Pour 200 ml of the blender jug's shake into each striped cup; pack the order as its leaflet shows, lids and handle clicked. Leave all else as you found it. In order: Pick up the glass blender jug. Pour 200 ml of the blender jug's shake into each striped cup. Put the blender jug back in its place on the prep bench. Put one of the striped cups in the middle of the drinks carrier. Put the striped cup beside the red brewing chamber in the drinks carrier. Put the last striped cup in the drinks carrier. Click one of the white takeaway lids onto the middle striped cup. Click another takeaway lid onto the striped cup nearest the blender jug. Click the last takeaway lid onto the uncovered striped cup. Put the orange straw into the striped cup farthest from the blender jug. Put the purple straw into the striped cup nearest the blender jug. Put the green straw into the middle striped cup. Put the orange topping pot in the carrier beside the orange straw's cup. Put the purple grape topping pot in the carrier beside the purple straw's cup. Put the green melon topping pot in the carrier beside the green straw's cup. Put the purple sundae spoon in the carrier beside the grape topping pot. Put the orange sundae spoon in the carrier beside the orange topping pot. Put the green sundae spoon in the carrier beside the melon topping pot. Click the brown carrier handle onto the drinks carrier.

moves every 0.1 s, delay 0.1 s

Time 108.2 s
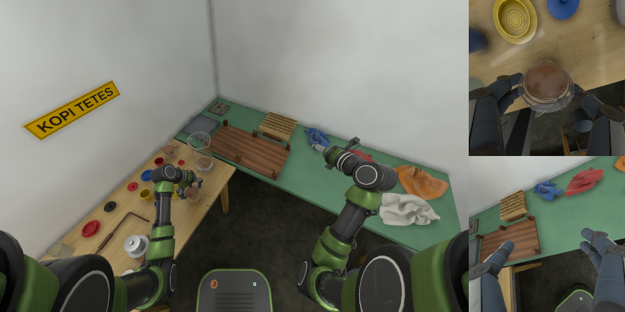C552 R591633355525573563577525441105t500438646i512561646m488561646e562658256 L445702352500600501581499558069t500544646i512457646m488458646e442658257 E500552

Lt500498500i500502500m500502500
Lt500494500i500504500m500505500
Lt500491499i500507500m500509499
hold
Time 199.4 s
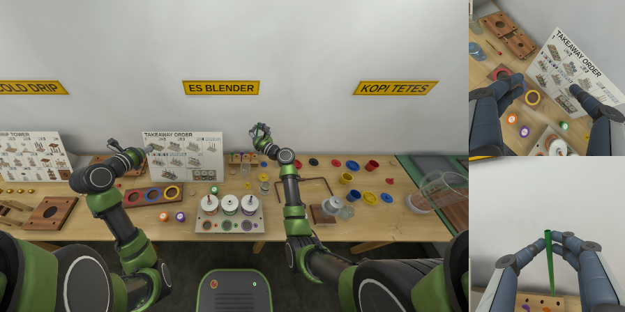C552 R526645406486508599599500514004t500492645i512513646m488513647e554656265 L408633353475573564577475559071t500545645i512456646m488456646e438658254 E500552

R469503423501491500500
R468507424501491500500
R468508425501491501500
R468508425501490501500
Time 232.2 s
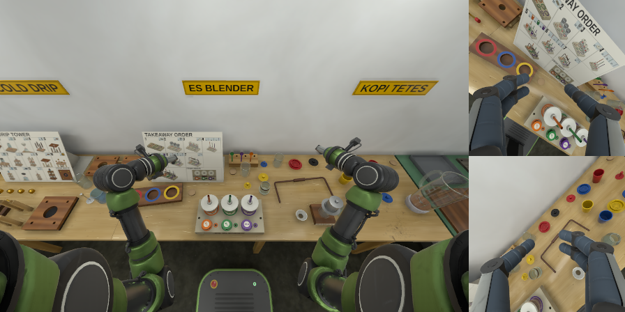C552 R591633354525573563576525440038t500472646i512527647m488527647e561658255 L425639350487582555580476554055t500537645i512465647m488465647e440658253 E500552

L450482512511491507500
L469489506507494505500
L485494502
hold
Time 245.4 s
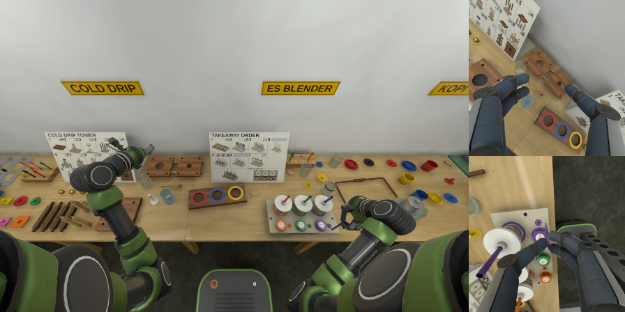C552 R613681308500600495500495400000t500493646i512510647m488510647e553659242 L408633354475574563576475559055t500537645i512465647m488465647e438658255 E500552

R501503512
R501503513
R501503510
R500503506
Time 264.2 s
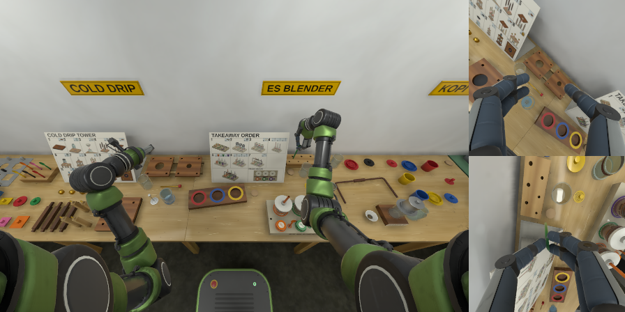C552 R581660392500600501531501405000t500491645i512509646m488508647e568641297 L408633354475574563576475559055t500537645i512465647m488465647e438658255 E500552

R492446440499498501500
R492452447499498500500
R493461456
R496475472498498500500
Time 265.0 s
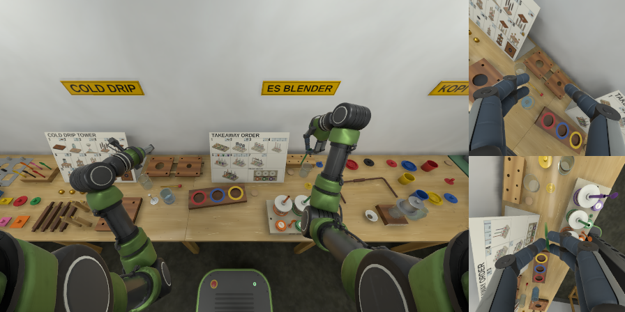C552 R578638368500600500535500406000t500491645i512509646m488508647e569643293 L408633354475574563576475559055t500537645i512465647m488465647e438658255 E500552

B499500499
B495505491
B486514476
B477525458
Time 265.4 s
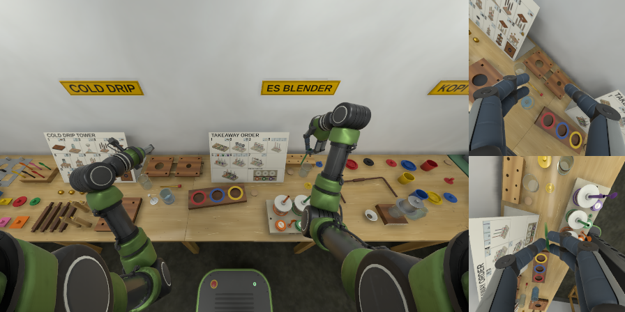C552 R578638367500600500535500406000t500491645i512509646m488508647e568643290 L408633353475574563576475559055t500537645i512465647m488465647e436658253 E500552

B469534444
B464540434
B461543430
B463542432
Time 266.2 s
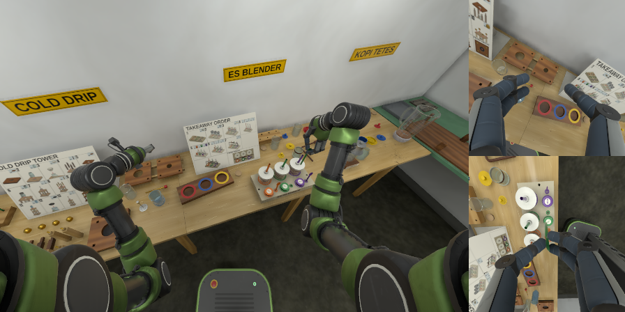C552 R578638369500600500535500406000t500491645i512509646m488508647e570643293 L409633355475574563576475559055t500537645i512465647m488465647e438658256 E500552

hold
hold
hold
hold
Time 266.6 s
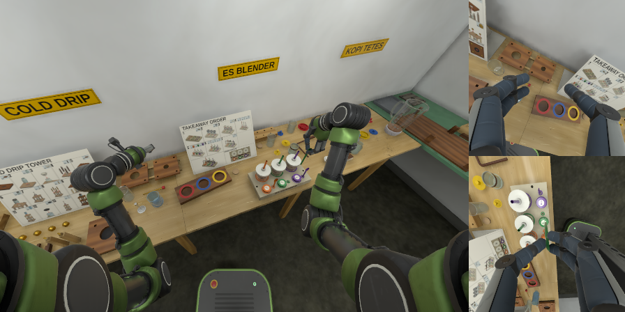C552 R578638368500600500535500406000t500491645i512509646m488508647e568643293 L408633354475574563576475559055t500537645i512465647m488465647e437658255 E500552

hold
hold
hold
hold
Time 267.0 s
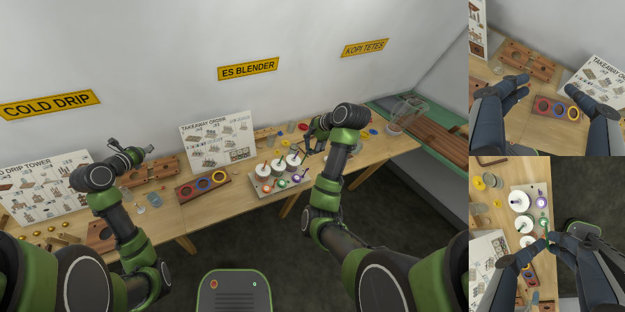C552 R578638368500600500535500406000t500491645i512509646m488508647e569643293 L408633354475574563576475559055t500537645i512465647m488465647e438658255 E500552

hold
hold
hold
hold
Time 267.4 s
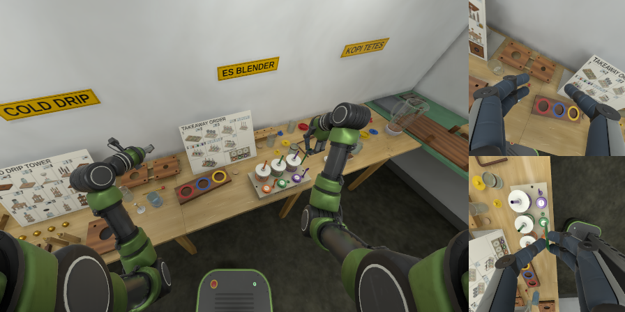C552 R578638368500600500535500406000t500491645i512509646m488508647e568643293 L408633354475574563576475559055t500537645i512465647m488465647e438658255 E500552

R499518498
R499538499499500499500
R498561499498500499500
R498572499498500499500
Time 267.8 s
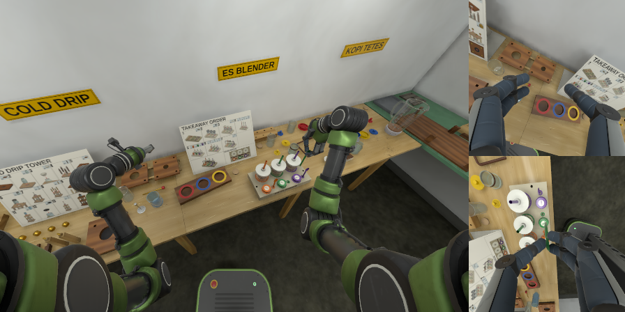C552 R578646368500600499535499406000t500491645i512509646m488508647e567647287 L408633354475574563576475559055t500537645i512465647m488465647e438658255 E500552

R498578499498500499500
R498576499498500499500
R498563499
R499548498499500499500
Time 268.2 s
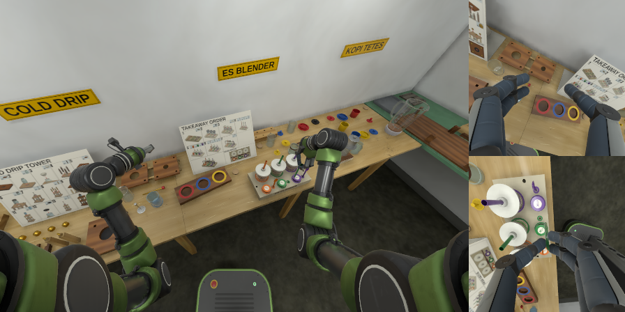C552 R577672368501600496535496406000t500491645i512509646m488508647e563652277 L408633354475574563576475559055t500537645i512465647m488465647e438658255 E500552

R499527498
R500512499
hold
hold
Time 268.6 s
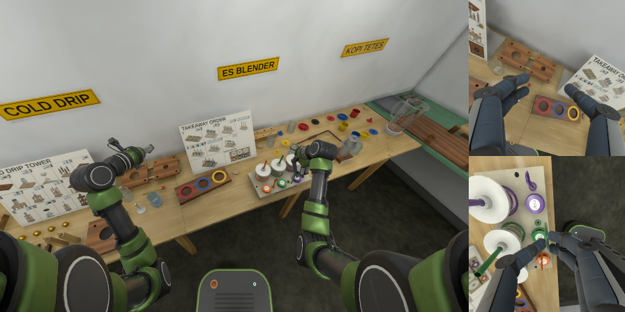C552 R577681368502600495535495406000t500491645i512509646m488508647e563653275 L408633354475574563576475559055t500537645i512465647m488465647e438658255 E500552

hold
hold
hold
hold
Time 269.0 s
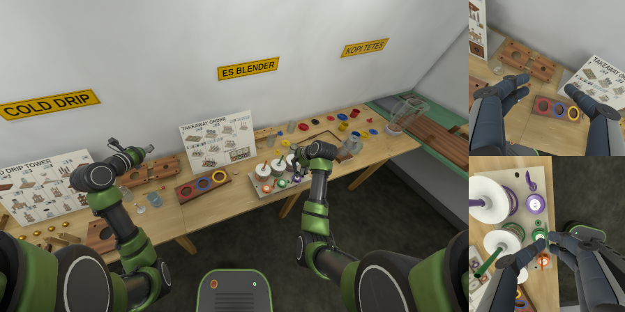C552 R577681368502600495535495406000t500491645i512509646m488508647e563653275 L408633354475574563576475559055t500537645i512465647m488465647e438658255 E500552

hold
R499499499
hold
hold
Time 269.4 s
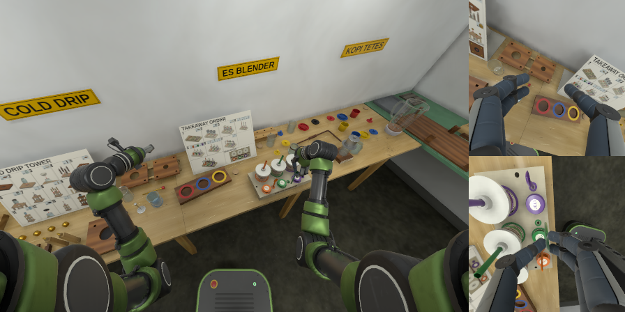C552 R577681368502600495535495406000t500491645i512509646m488508647e563653275 L408633354475574563576475559055t500537645i512465647m488465647e438658255 E500552

hold
hold
hold
hold
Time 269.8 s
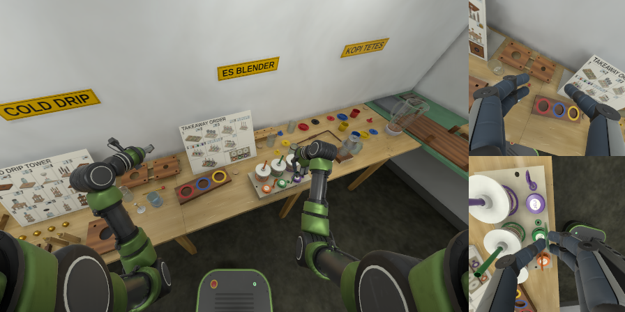C552 R577681368502600495535495406000t500491645i512509646m488508647e563653275 L408633354475574563576475559055t500537645i512465647m488465647e438658255 E500552

hold
hold
R498500503
R497501508
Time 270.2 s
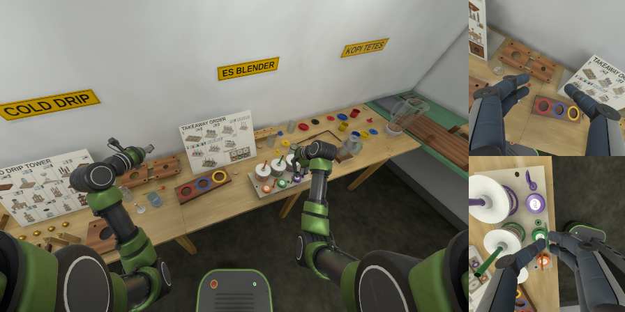C552 R577681368502600495535495406000t500491645i512509646m488508647e563653275 L408633354475574563576475559055t500537645i512465647m488465647e438658255 E500552

R495502512
R495503512
R496503510
R498503505
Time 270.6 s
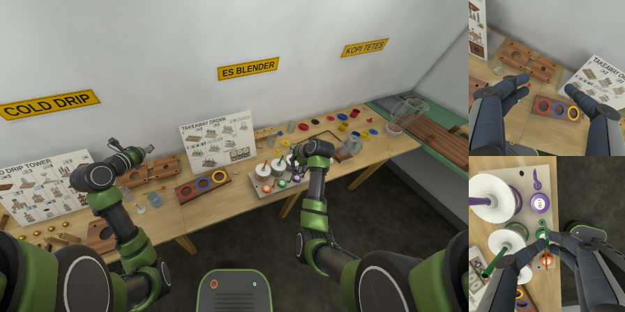C552 R575682372502600495535495406000t500491645i512509646m488508647e563652278 L408633354475574563576475559055t500537645i512465647m488465647e438658255 E500552

R499504502
R500504500
R500506499
R500507499
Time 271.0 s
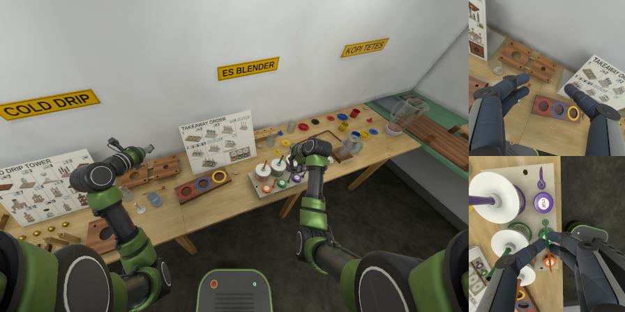C552 R575684373502600495535495406000t500491645i512509646m488508647e563652278 L408633354475574563576475559055t500537645i512465647m488465647e438658255 E500552

R500506499
hold
hold
hold
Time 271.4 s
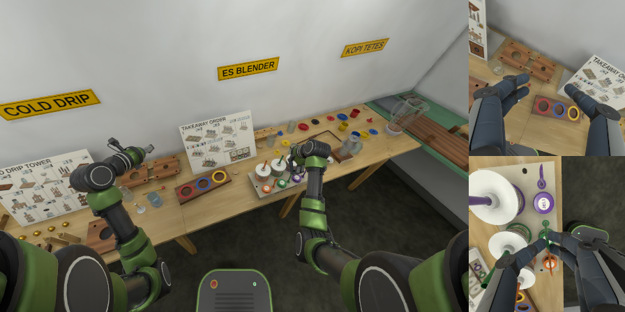C552 R575686373502600495535495406000t500491645i512509646m488508647e562652278 L408633354475574563576475559055t500537645i512465647m488465647e438658255 E500552

R501504498501500500500
R501510498
R501515498501500501500
R500516498
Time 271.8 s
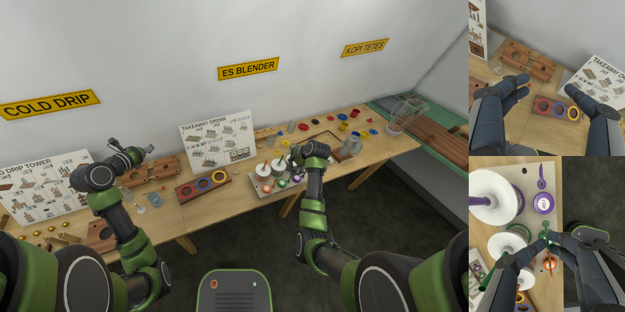C552 R575688373502600496535496406000t500491645i512509646m488508647e562652276 L408633354475574563576475559055t500537645i512465647m488465647e438658255 E500552

R500513498
R500509499t500507497m500492497
R500505499
hold
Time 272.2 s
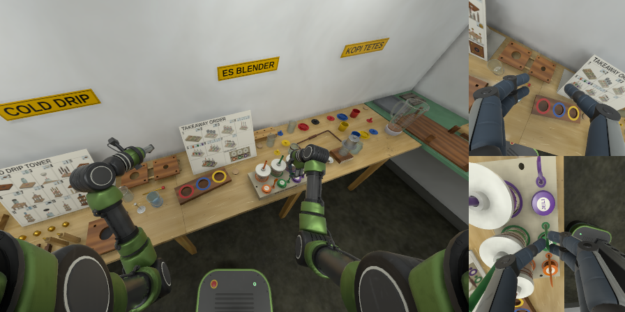C552 R575692373501600496535496406000t500491645i512509646m488508647e562653275 L408633354475574563576475559055t500537645i512465647m488465647e438658255 E500552

R500500499
hold
hold
hold
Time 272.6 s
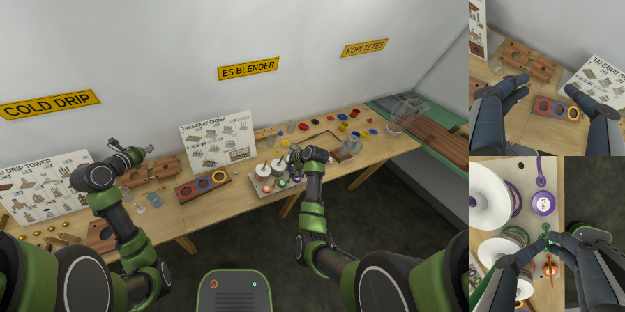C552 R575693373501600496535496406000t500491645i512509646m488508647e562653275 L408633354475574563576475559055t500537645i512465647m488465647e438658255 E500552

Rt500506498i500494498m500494497
R500498499t500502499i500498499m500498499
Rt500499500i500501500m500501500
R500495499t500498500i500502500m500502500
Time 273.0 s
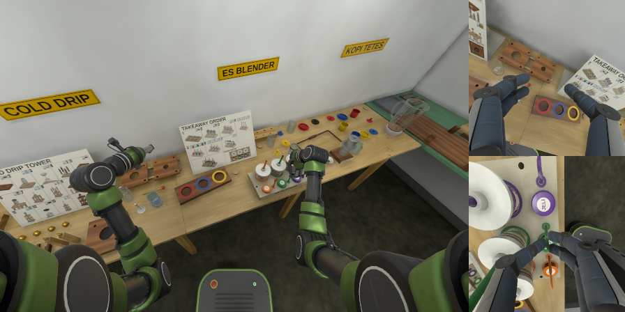C552 R575693373501600496535496406002t500491645i512510646m488509647e562653275 L408633354475574563576475559055t500537645i512465647m488465647e438658255 E500552

R502483500t500497500i500503500m500503500
R508469501501501500500t500496500i500504500m500504500
R526463504501505500500t500493500i500506500m500507500
R547467507502510500500
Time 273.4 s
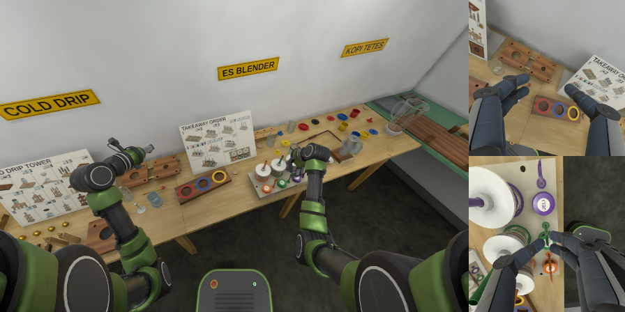C552 R576686373501600497535497406009t500487645i512513646m488512647e563652277 L408633354475574563576475559055t500537645i512465647m488465647e438658255 E500552

R564476510502514500500
R571483512502514500500t500498500
R565488511502513500500
R554491508502511500500
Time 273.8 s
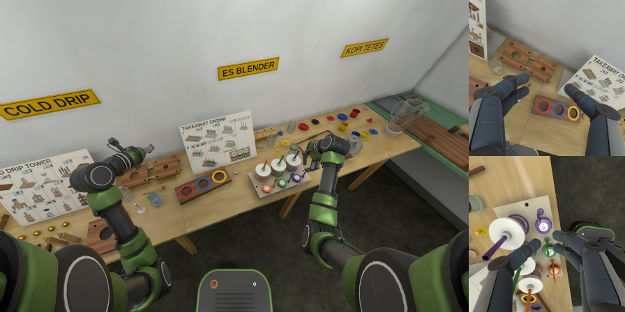C552 R597678377500600499520499402018t500482645i512517646m488517647e572648284 L408633354475574563576475559055t500537645i512465647m488465647e438658255 E500552

R533495504
hold
hold
hold
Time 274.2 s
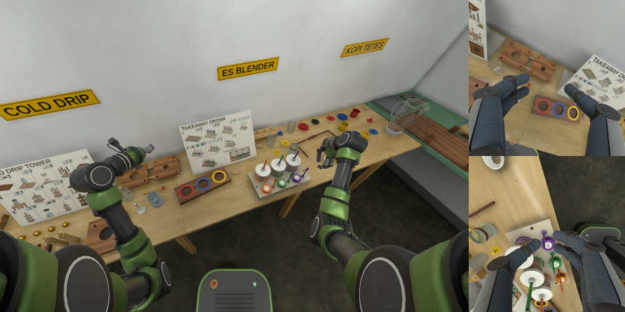C552 R608677379500600500512500401019t500482645i512517646m488517647e575646286 L408633354475574563576475559055t500537645i512465647m488465647e438658255 E500552

R499499499
hold
B500499500
B502494503
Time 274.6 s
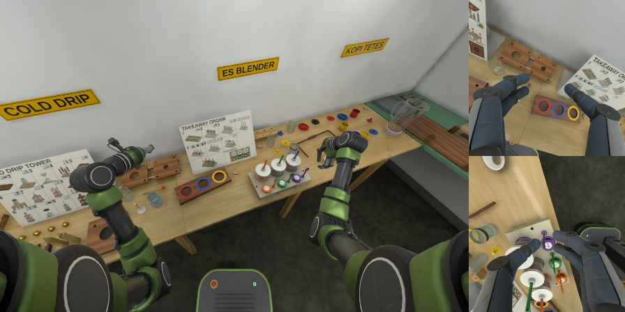C552 R608677379500600500512500401019t500482645i512517646m488517647e575646286 L408633354475574563576475559055t500537645i512465647m488465647e438658255 E500552

R500499499 B506486507
B511477512
B515468516
B518460521
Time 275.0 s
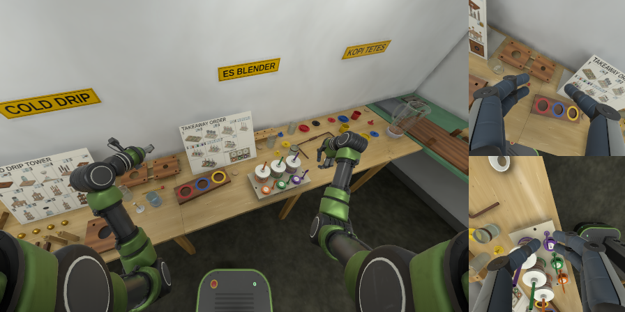C552 R609676379501600500512500401019t500482645i512517646m488517647e578646289 L409633355476574563576475559055t500537645i512465647m488465647e441658257 E500552

B521453525
B524448528
B527443530
B529439532
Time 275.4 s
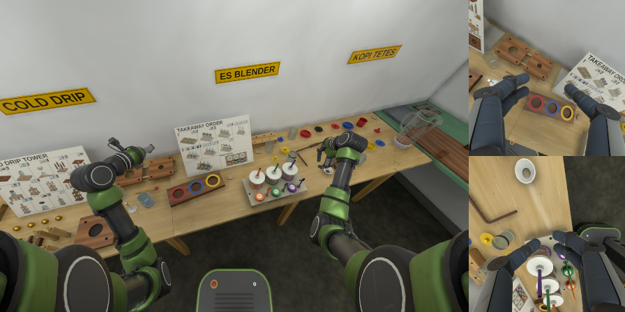C552 R609677379500600500512500401019t500482645i512517646m488517647e578646289 L408633354475574563576475559055t500537645i512465647m488465647e441658256 E500552

B531435534
B531434535
B531434535
B530435534
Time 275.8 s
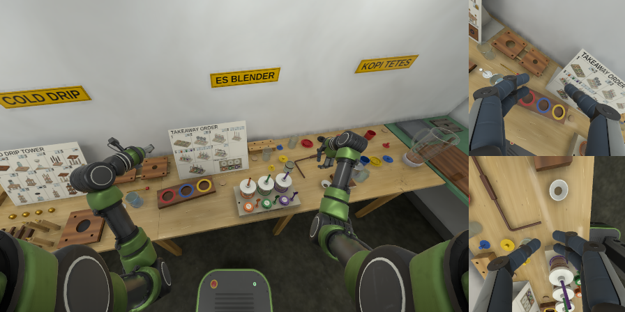C552 R608677379500600500512500401019t500482645i512517646m488517647e578646289 L408633354475574563576475559055t500537645i512465647m488465647e440658256 E500552

B530437533
B528441531
B526446528
B522451525
